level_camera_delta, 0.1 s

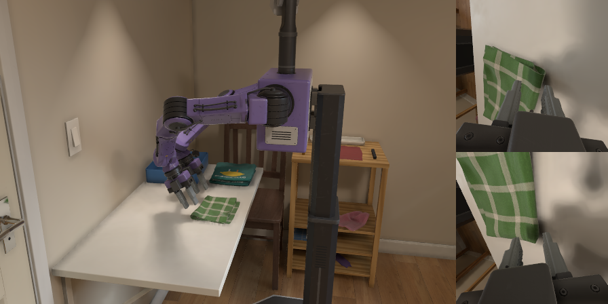R -114 687 1632, 46 89 -10, -86 47 20, 34. L -147 687 1484, 46 88 -10, -86 47 20, 33. Base. Camera 1526, 0 31 95, 100 0 0

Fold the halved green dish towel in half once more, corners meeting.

R512487500506515510503 L511488497507514510503 B500500500
